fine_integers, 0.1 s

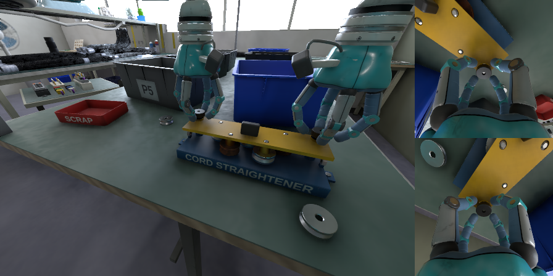R 444 -64 81, 0 0 -100, 99 -10 0, 36, tips 0 -25 123, 24 0 123, 0 25 123, -25 0 123. L 444 166 80, 0 -1 -100, -100 6 -1, 36, tips 0 25 123, 24 0 123, 0 -25 123, -25 0 123. Base. Head 22 32. Camera 161 33 211, 78 31 -54, 37 -93 0
44380,-6431,8071,-23314,-21050,-42,3610,0,-2487,12304,2431,0,12269,0,2463,12273,-2531,0,12308,44411,16597,8030,21480,-22923,114,3626,0,2488,12283,2449,0,12266,0,-2478,12296,-2505,0,12288,0,0,0,3784,5660

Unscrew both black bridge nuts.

44394,-6439,8076,-23290,-21081,-44,3604,0,-2490,12300,2464,0,12279,0,2497,12284,-2543,0,12303,44496,16594,7986,21503,-22898,111,3627,0,2450,12295,2429,0,12280,0,-2457,12309,-2517,0,12283,-11,0,0,3780,5659
